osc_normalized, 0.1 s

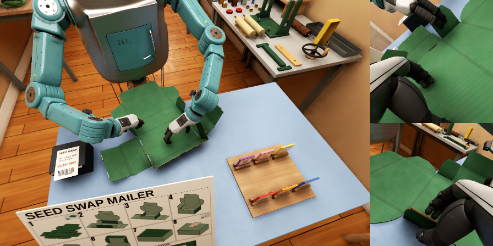R 444 -162 50, -34 -2 -94, -6 100 0, 30, tips 16 24 124, 21 68 125, 4 70 125. L 558 3 16, -5 -1 -100, 0 100 -1, 75, tips 15 -1 124, 21 -91 126, 4 -91 124. Base. Camera 911 -161 667, -50 28 -82, 49 87 0

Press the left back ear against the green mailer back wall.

[0.000, 0.000, 0.000, 0.000, 0.000, 0.000, 0.49, 0.002, 0.012, -0.002, 0.000, -0.008, -0.003, 0.000, -0.008, -0.003, 0.000, 0.000, 0.000, 0.000, 0.000, 0.000, -0.52, 0.000, 0.000, 0.000, 0.000, 0.000, 0.000, 0.000, 0.000, 0.000, 0.000, 0.000, 0.000]
